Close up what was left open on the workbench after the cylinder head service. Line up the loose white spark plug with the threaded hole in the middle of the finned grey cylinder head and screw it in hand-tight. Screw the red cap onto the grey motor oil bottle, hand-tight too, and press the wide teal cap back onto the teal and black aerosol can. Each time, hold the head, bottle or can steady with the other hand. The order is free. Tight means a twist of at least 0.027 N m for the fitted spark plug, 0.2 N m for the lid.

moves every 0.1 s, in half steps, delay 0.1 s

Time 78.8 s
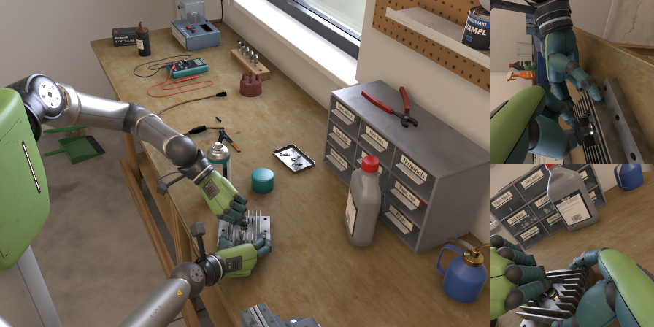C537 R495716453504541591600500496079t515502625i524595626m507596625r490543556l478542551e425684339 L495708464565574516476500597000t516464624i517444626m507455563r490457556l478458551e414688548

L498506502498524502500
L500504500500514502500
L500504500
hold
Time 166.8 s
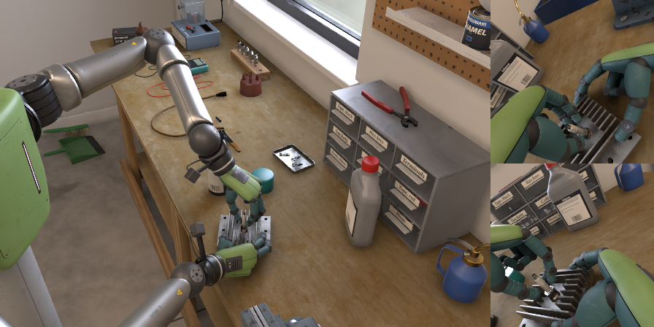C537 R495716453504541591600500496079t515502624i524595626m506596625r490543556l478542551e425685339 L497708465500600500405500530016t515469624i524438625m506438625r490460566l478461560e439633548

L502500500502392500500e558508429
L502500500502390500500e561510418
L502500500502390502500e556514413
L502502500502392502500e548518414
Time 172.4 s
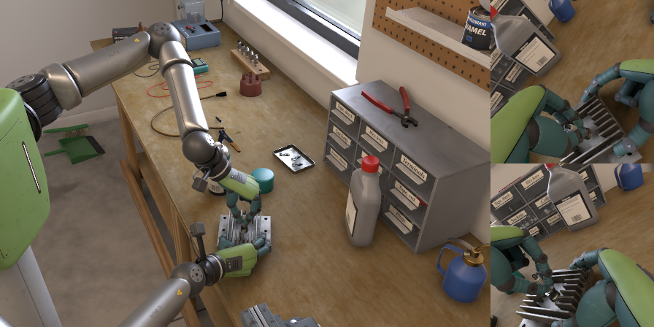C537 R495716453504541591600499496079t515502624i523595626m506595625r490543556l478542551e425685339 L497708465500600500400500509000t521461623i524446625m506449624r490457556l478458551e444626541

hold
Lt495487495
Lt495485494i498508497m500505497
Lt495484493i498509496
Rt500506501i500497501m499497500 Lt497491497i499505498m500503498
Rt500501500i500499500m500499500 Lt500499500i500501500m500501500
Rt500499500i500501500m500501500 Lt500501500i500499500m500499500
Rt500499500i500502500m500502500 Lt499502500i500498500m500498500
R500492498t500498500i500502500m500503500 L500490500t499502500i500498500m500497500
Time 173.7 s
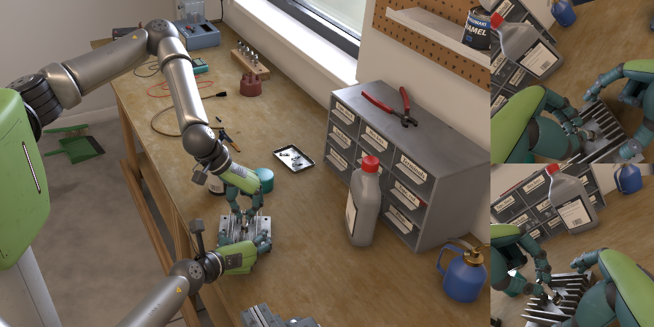C537 R494711452504541591600500496090t515496624i523601626m506601625r490543556l478542551e426681337 L497702465500600499400500510009t520466624i524442625m506444625r490457556l478458551e441624544

R469436553504498499500r500498506l501498504e519486519 L518486594466502503500t497518500i500482500m500482500r500502506l501501505
R463444566504498499500l501499504e519498536 L518494598464502505500t498518500i500482500m500483500r500501505l501501504e405542572
R460456574504500501500r500500503l501499504e517510546 L519498602464502505500t498518500i500481500m500483500r500502503
R459474579504500501500r500500502l500500502e512522557 L519500602466504503500t499516500i500484500m500484500r500500502l500500502
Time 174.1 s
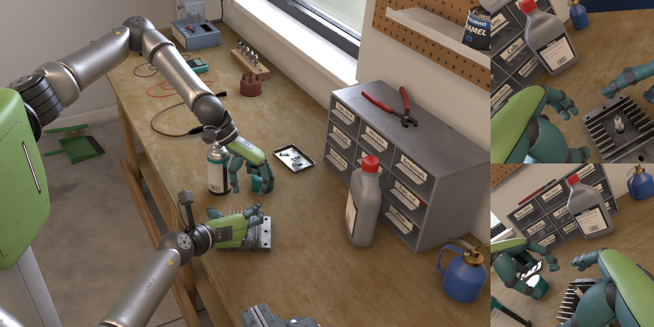C537 R488697462503539592600500497096t515489623i523605625m507605625r490541563l478539557e430677340 L500698483496597475401499511054t516488624i524420625m506419625r490460564l479460557e422630561

R459492581506498499500r500500502l500500502e505534562 L520500598466504503500i500489500m500489500l500500501
R461506578 L520500596466502505500
R465516578504500499500 L518504594468502505500
R472520571 L515514577472502502500
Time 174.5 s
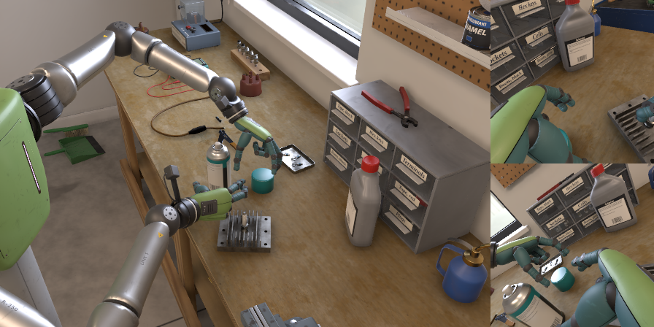C537 R480694477502536593600500498096t515489623i523605625m507605625r490541565l478539559e431683354 L504698502493589454401499513085t515503624i524403626m506404625r490460566l478461559e409636567

R486520559502500500500 L510530543484502500500
R496512539e500508538 L504534516494502501500
R498506516e504498516 L500518502498500500500
Re503498504
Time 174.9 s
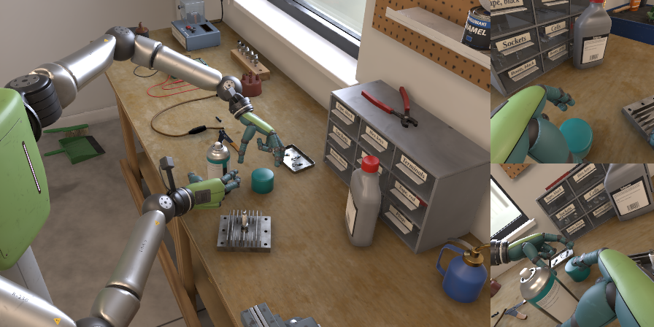C537 R475698493502534594600500498096t515489623i523605625m507605625r490541566l478539560e430690366 L507703516491579440401500515086t515504624i524403625m506403625r490460566l479461559e409639568

hold
R500500500 L500500500
R503502508t500505501i500495501m500495500 L502508498
R510506527 L507526491
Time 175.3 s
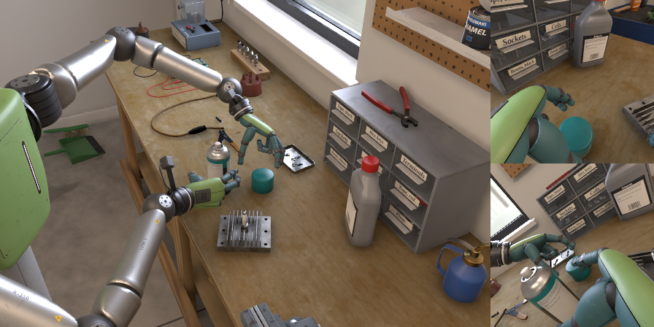C537 R475699493502534594600500498096t515489623i523605625m507605625r490541566l478539560e430689366 L507703516491579440401500514086t515504624i524403625m506403625r490460566l479461559e409639568

R512510543m499500500 L510538486
R509512551t500506501i500499500m500499500l501500499 L512544486
R505510550t500501500m500498500l501500500 L509540491
R502508542t500499500e500498542 L503530495
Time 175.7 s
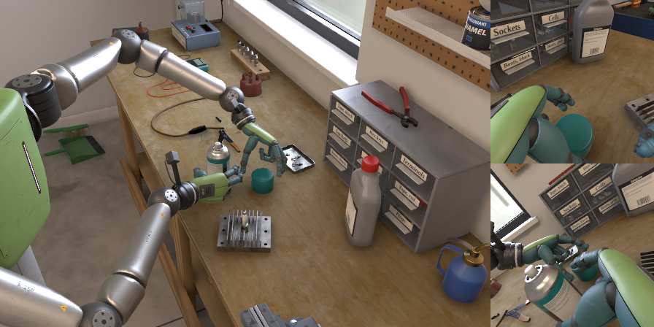C537 R477700500502534594600500498092t515494624i523600626m506602625r490541566l478539560e430690375 L508710514491579440401500514086t515504624i524403625m506403625r490460566l479461559e413641566

R500506526m500499500e500496526 L500520500
R500504512
R500502502 L500502500
L500500500
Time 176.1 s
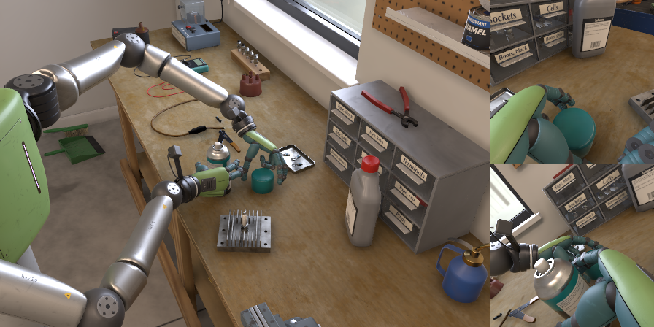C537 R478702508502534594600500498090t515494624i523599626m506599625r490541566l479539560e430690382 L509716513491579440401500514086t515504624i524403625m506403625r490460566l479461559e415643565

hold
Rt500505500i500496500m500495500 Lt500494500i500505500m500505500
hold
Rm500495500 Lt500495500m500505500
Rt500504500i500497500m500495500 Lt500495500i500504500m500505500
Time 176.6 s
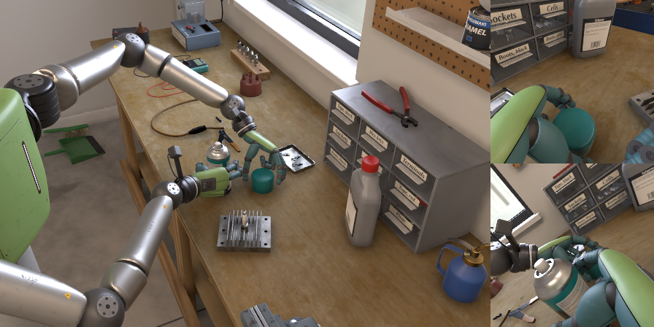C537 R478702508502534594600500498082t515498625i523595626m506595625r490541566l479539560e429690382 L509716513491579440401500514077t515499624i524407625m506407625r490460566l479461559e415643565

Rt500505500i500497500m500495500 Lt500495500i500505500m500505500
Ri500497500m500495500 Lt500495500m500505500
Rt500504500i501497500m500495500 Lt500495500i500505500m500505500
Rt500504500i501497500m500495500 Lt500495500i500505500m500505500
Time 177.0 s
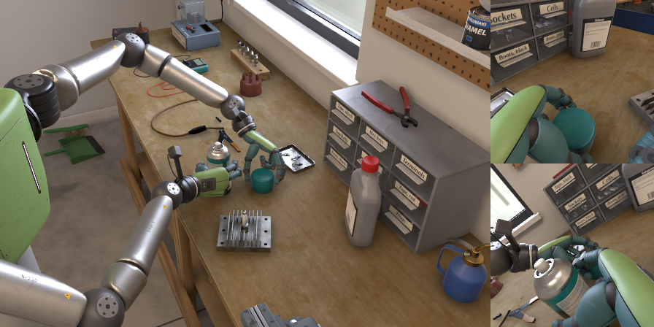C537 R478702508502534594600500498073t515503624i523592626m506589625r490541566l479539560e429690382 L509716513491579440401500514066t515493624i524412625m506413625r490460566l479461559e415643565

Rt500504500i500497500m500495500 Lt500495500i500505500m500505500
Rt500504500i500496500m500501500 Lt500501500i500505500m500499500
Rt500504500m500501500 Li500505500m500499500
Rt500499500i500496500 Lt500489500m500505500
Rt500499500i500496500 Lt501475497i499508499m500511498r500500497l500500498
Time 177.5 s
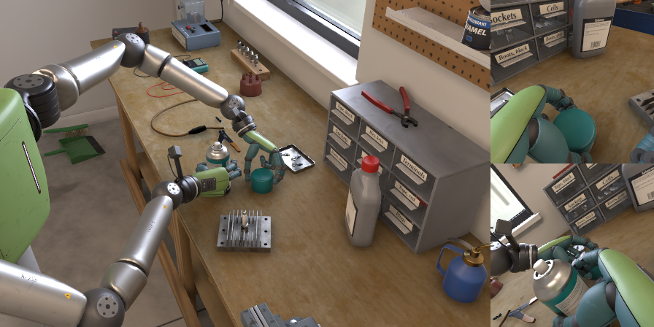C537 R478702508502534594600500498065t515507624i524587626m506588625r490541566l479539560e429690382 L509716513491579440401500514062t515493624i524418626m506414625r490460566l479461559e415643565

Lt502464493i498514498m500516496l501500497
Rt500511500m500495500l500500499 Lt502467494m500515497r500500497
Rt501523498i499491500m500489499r500500497l500500497 Lt502467493i499517497m500518496r500500497l501499497
Rt502533494i499485499m500484497 Li499517498
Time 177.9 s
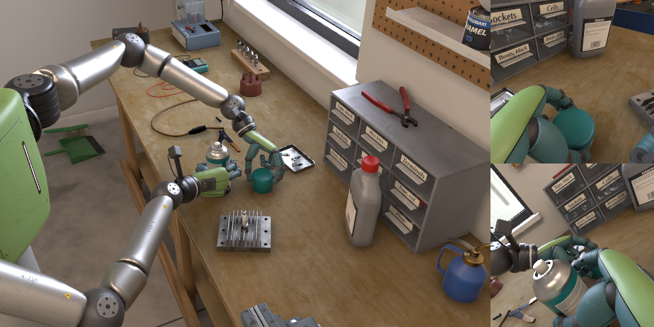C537 R478702508502534594600500498064t515508625i524585626m506587625r490541566l479539560e429690382 L509716513491579440401500514055t515487624i523418625m506417625r490460563l479461557e415643565

Rr500500497 Lr500500497l500500498
Rt502532494i499482498m500483497r500500497l501501497 L500490500r500499497l500500498
L500468500
Ri498482498r500500497 L497442505r500499497l500499498
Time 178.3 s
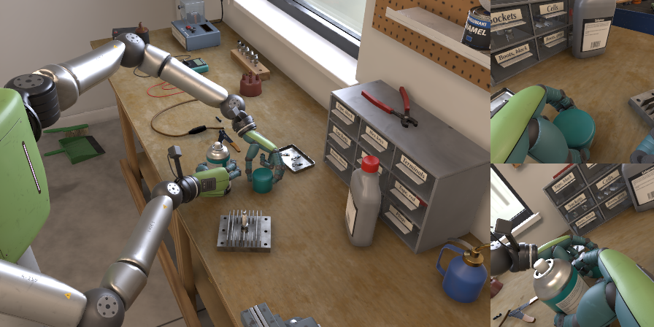C537 R478702508502534594600500498060t515511624i524585626m506586625r490541562l479539557e429690382 L509716513491579440401500514053t515487624i524420625m506418625r490460560l479460554e415643565

Rm499483496r500501497l500500498 L492420515
L488410526
Rr500501497l500500498 L485404535m499516497r500499499l500499499
L483402539
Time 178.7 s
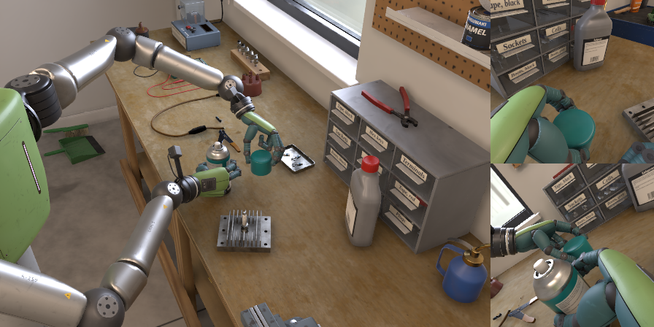C537 R478702508502534594600500498060t515510625i524585626m506585625r490541559l479540553e430690382 L507699516491579440401500514052t515487624i524420625m506418625r490459557l478459552e408639568

L482402541
Ri499483498m500484497r500501499l500501499 L480402543
L482404541
L481404539
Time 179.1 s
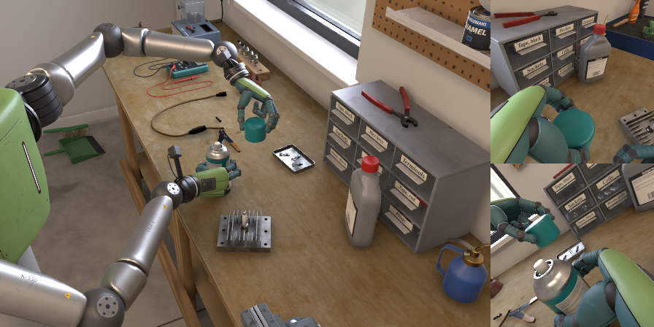C537 R478702508502534594600500498060t515510625i524584626m506585625r490542557l478540552e429690382 L503677525492579440401500514052t515487624i524420625m506418625r490458556l478458551e399638571

L480402541
L475402538500500500500
L468404529
L455414511
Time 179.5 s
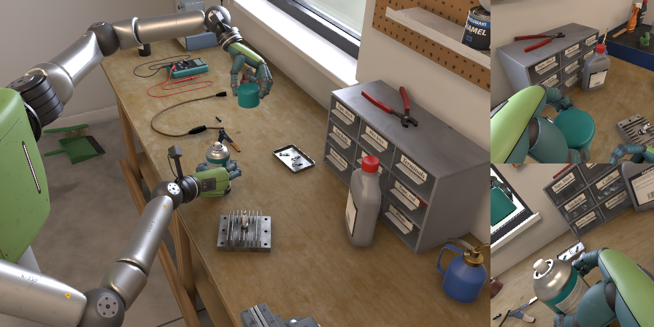C537 R478702508502534594600500498060t515510625i524584626m506585625r490542556l478541551e429690382 L498656534492579440401500514052t515487624i524420625m506418625r490458556l478458551e396637572

L437434485500498500500
L433468459
L444520437e454528507
L461558429
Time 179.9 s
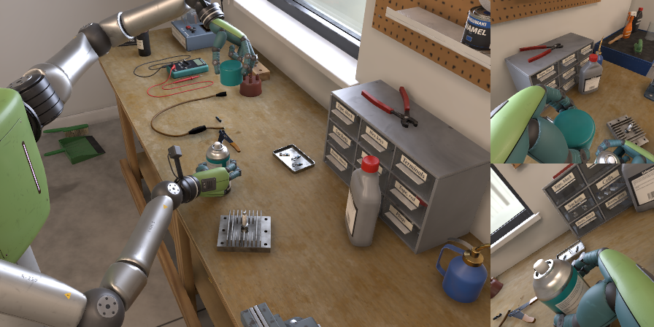C537 R478702508502534594600500498060t515510625i524584626m506585625r490542556l478541551e430690382 L486642532493579440401500512052t515487624i524420625m506418625r490458556l478458551e389639573

L476578431498500500500
L485584438
L490580445
L492574457
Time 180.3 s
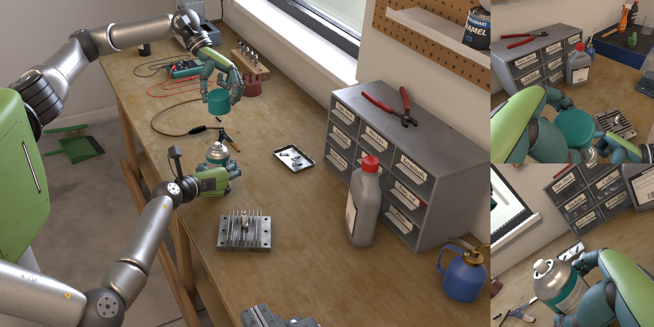C537 R478702508502534594600500498060t515510625i524584626m506585625r490542556l478541551e429690382 L480657517493579440401500512052t515487624i524420625m506418625r490458556l478458551e381643573

L494568471
L495558482
L499550494
L500538498
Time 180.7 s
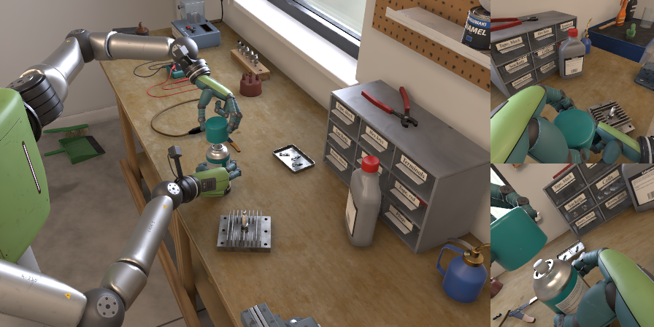C537 R478702508502534594600500498060t515510625i524584626m506585625r490542556l478541551e429690382 L479672510493579439401500512052t515487624i524420625m506418625r490458556l478458551e379643574

L500518500
hold
hold
L500510502502500502500
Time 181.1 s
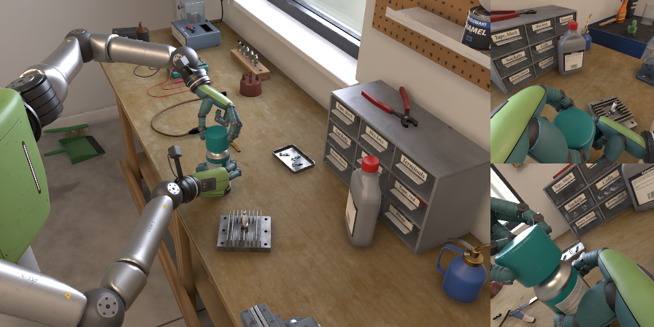C537 R478702508502534594600500498060t515510625i524584626m506585625r490542556l478541551e429690382 L479677509493579439401500512054t515488624i524420625m506418625r490458556l478458551e379643574

L500522502504500501500
L500524500
L500522500e502506500
L500522500
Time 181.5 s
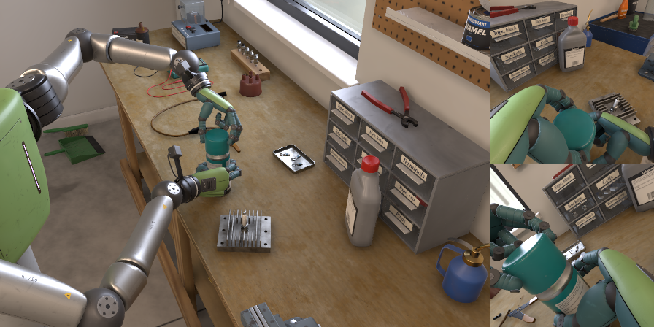C537 R478702508502534594600500498060t515510625i524584626m506585625r490542556l478541551e429690382 L479681510492580441401499512056t515489624i524419625m506417626r490458556l478458551e379643574

L500520500
L500520500
L500526500
L498526500t498465493i498515498m500515497r500499499
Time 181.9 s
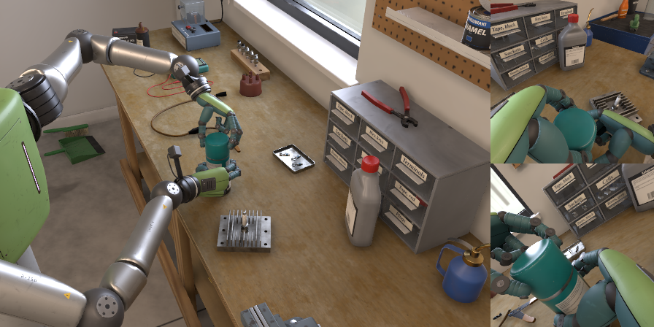C537 R478702508502534594600500498060t515510625i524584626m506585625r490542556l478541551e429690382 L479684510493580441401500512057t518491624i524419626m506418625r490458556l478458551e379644574

Lt499464493i498516498m500515497
hold
hold
L498516498
L498510498
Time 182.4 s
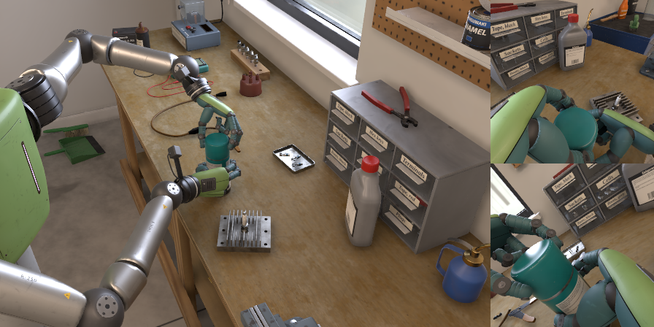C537 R478702508502534594600500498060t515510625i524584626m506585625r490542556l478541551e430690382 L479684510493580440401501512057t520491624i525420625m507418625r490457556l478458551e379644574

L498504498
L498498498
L500494498
L500492500
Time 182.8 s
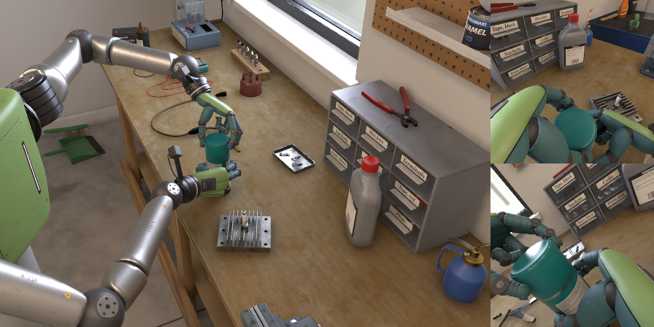C537 R478702508502534594600500498060t515510625i524584626m506585625r490542556l478541551e430690382 L479683510493580441401500512057t517491624i525419626m507417625r490457556l478458551e379643574

L500492500500500502500t503465493m499517496
hold
hold
hold
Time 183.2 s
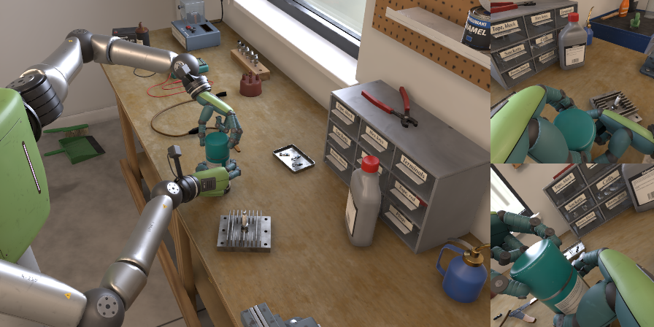C537 R478702508502534594600500498060t516510625i524584625m506585625r490542556l478541551e429690382 L479683510492580441401499512058t516491624i524419626m505417625r490457556l478458551e379643574

Rt500517498i499492499m500492499 Lt502482498i499508499m500509498
Rt499500500i499500500m500499500 Lt501500500i501500500m500501500
Rt500499500i500501500m500501500 Lt500501500i500499500m500499500
R500500498t500499500i500502500m500502500 L500494500t500501500i500499500m500499500
R499496482t500499500i500502500m500503500 L501480504t500501500i500498500m500498500
R499492462t500498500i500503500m500503500 L502464512t500502500i500497500m500497500
R494486442t500492500i500508500m500508500r500499502l500500502 L504450526t500507500i500491500m500492500r500501504l501502502
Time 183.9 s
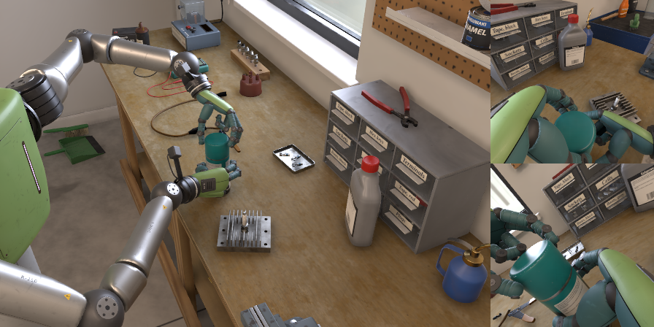C537 R478702507502534594600500498065t516507625i524586625m506587625r490542556l478541551e430690380 L479682510492580441401499512062t515494624i524417626m505415625r490457556l478458551e379643574

R488478431t500490500i500510500m500509500r500498506l500499503e505490426 L506446540t500510500i500488500m501489500l501502503
R477470427t500493500i500506500m500506500l501497504e504484419 L507446551t500507500m501492500r500502507l500502505
R465462424l501499505 L510448557i499496500m501497500l500501504
R458460433r500500502 L507460551t500499500r500500504
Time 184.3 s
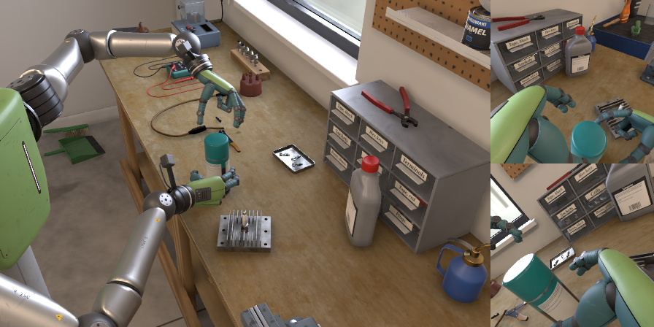C537 R476698494503534594600500497082t516498625i524595625m506595625r490541560l478540554e430689365 L480670517492580441401499512081t515502624i524406626m506406626r490458559l479460554e379644574

R459460439r500500502l500501503e495484436 L506470540r500500502l501500502
R465466453t499500500r500500502l500500502 L503484522r500500502
R472474464r500500502 L503496506l500500502
R483486480r500500502 Lr500500502
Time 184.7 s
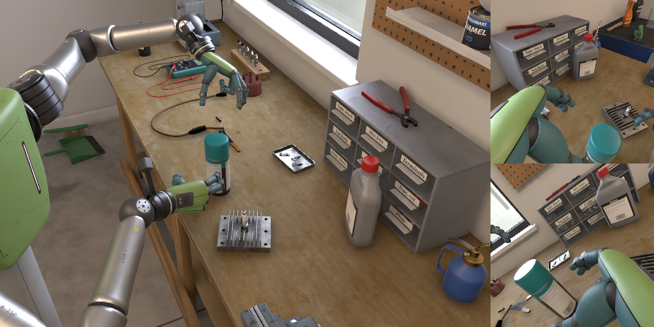C537 R466689478503534594600500497084t515497625i524596625m506596625r490540564l479539559e428686351 L481662527492580441401499512082t515502624i523404626m506405626r490459564l479461558e380643574

hold
hold
hold
hold
R500500500
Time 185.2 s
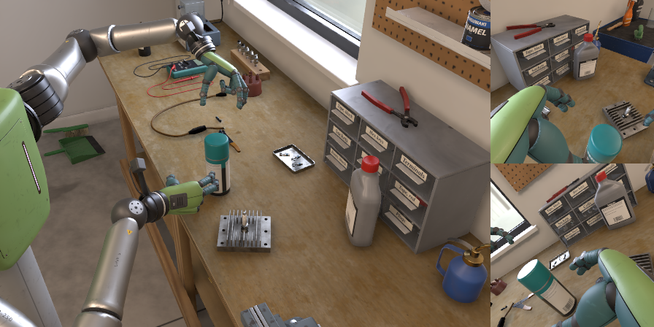C537 R464687476502534594600500498084t515497625i524596625m506596625r490540566l479539559e428686348 L481662527492580441401499512082t515502624i523404626m506405626r490459566l478461559e380643574

hold
L500502502
hold
hold
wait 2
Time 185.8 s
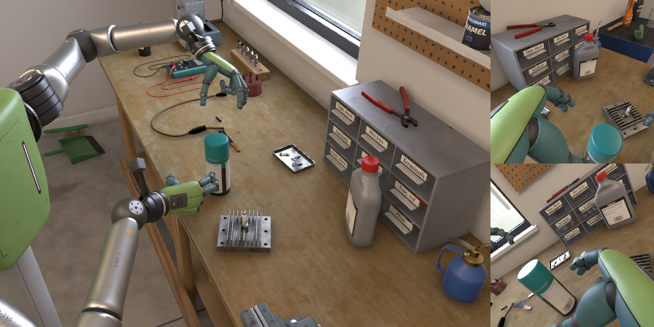C537 R464687476502534594600500498084t515497625i524596625m506596625r490540566l479539559e428686348 L481662527492580441401499512082t515502624i523404626m506405626r490459566l478461559e380643574

hold
hold
hold
hold
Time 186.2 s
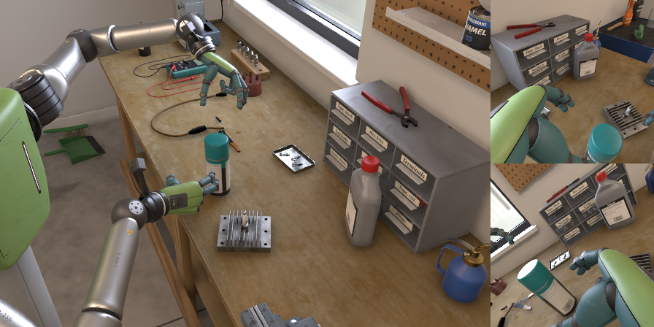C537 R464687476502534594600500498084t515497625i524596625m506596625r490540566l479539559e428686348 L481662527492580441401499512082t515502624i523405626m506405626r490459566l478461559e380643574

hold
hold
hold
hold
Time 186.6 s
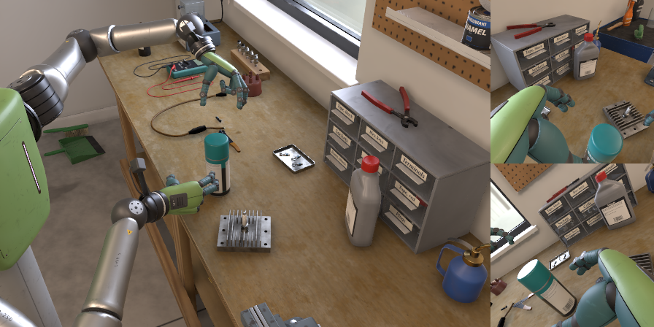C537 R464687476502534594600500498084t515497625i524596625m506596625r490540566l479539559e428686348 L481662527492580441401499512082t515502624i523404626m506405626r490459566l478461559e380643574

done
